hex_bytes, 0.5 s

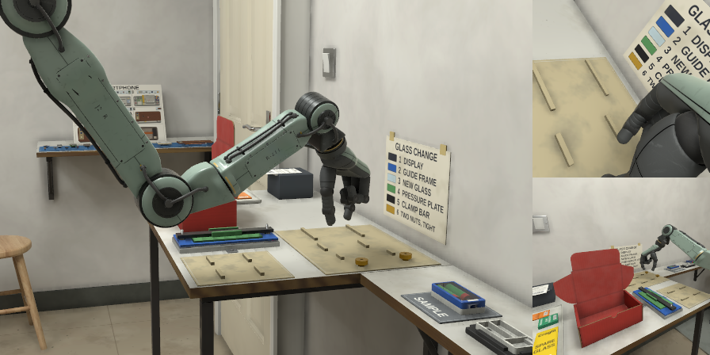R 163 358 1515, -1 100 0, 65 1 76, 25, tips 19 25 148, 20 86 150, 8 52 89, -13 48 79. Camera 1288, 0 18 98, 100 -1 0

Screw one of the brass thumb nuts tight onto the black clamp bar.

2CFA608D88047F6D63C6980081180480281480680080080080080780E
